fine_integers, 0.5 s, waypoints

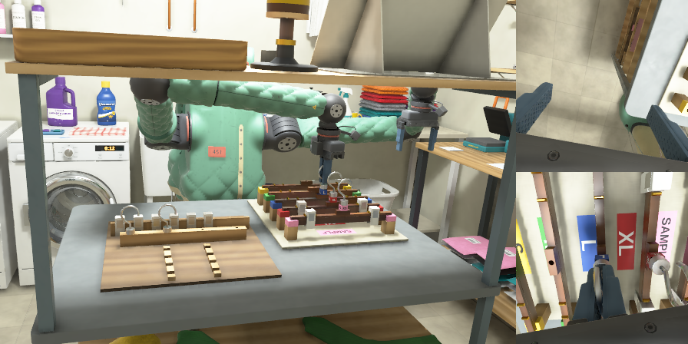R 613 203 134, 0 0 -100, 98 19 0, 4. L 516 565 208, 0 0 -100, 0 -100 0, 110. Base. Camera 1830 -345 500, -93 26 -26, 26 97 5
61307,20335,13412,-20037,-24186,10,428,51573,56508,20751,-31415,-3,34,11000,0,0,0

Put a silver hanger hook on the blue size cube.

61313,20354,13370,-24633,-19452,3,0,51580,56500,20780,-31417,-2,34,11000,2,4,-1
